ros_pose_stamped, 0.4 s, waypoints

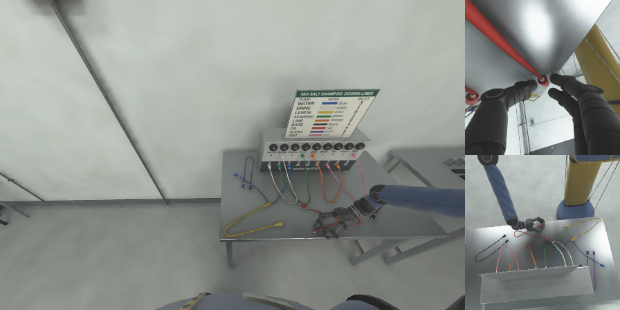R 474 -489 874, -20 78 -59, -97 -5 26, 21, tips 0 -21 176, 15 23 178, -15 22 179. Base. Camera 137 -10 1748, 73 -1 -68, -1 -100 -1
pose: {position: {x: 0.4741, y: -0.4889, z: 0.8741}, orientation: {x: -0.607, y: 0.655, z: 0.396, w: 0.215}}
gripper: {position: 0.0211}
thumb: {thumb_x: 0.0000, thumb_y: -0.0210, thumb_z: 0.1759}
index: {index_x: 0.0152, index_y: 0.0228, index_z: 0.1784}
middle: {middle_x: -0.0152, middle_y: 0.0225, middle_z: 0.1786}
base: {forward: 0.0000, left: 0.0000, turn_left: 0.000}

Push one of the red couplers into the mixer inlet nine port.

pose: {position: {x: 0.4721, y: -0.4895, z: 0.8698}, orientation: {x: -0.608, y: 0.658, z: 0.392, w: 0.209}}
gripper: {position: 0.0000}
thumb: {thumb_x: 0.0000, thumb_y: -0.0136, thumb_z: 0.1766}
index: {index_x: 0.0152, index_y: 0.0149, index_z: 0.1778}
middle: {middle_x: -0.0152, middle_y: 0.0120, middle_z: 0.1780}
base: {forward: 0.0003, left: -0.0004, turn_left: 0.000}
